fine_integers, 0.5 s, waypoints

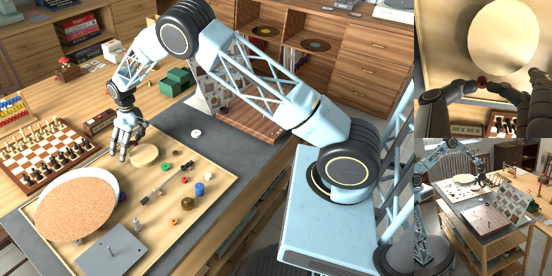R 827 -177 856, 0 0 -100, 26 97 0, 15, tips 0 -22 158, 30 103 173, 0 17 160, -30 99 174. Base. Camera 223 590 1709, 25 -70 -67, -95 -32 -1
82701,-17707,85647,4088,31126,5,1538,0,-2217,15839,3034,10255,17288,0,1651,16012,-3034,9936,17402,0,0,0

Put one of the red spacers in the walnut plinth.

72693,-25776,90066,5626,30891,-5,48,0,-1539,15435,3034,9819,17550,0,690,15500,-3034,9481,17643,-10,0,1
